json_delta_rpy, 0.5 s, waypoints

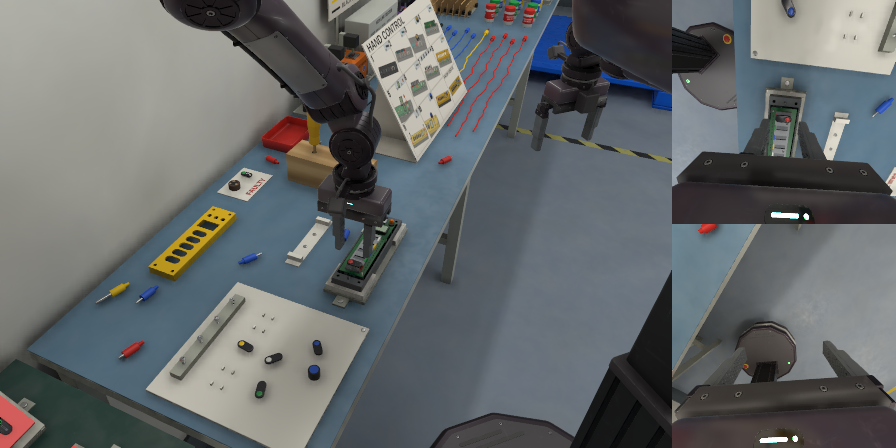R 403 -186 935, 0 0 -100, 0 -100 0, 110. L 307 293 874, 0 0 -100, 68 73 0, 41. Base. Camera -353 550 1493, 74 -25 -63, -33 -94 -1

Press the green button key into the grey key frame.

{"right": {"position": {"x": -0.2, "y": 0.0, "z": 0.0}, "rotation": {"roll": 0.1, "pitch": 0.0, "yaw": 0.0}}, "left": {"position": {"x": -29.7, "y": 35.5, "z": 47.8}, "rotation": {"roll": -0.1, "pitch": 0.0, "yaw": 18.0}}}
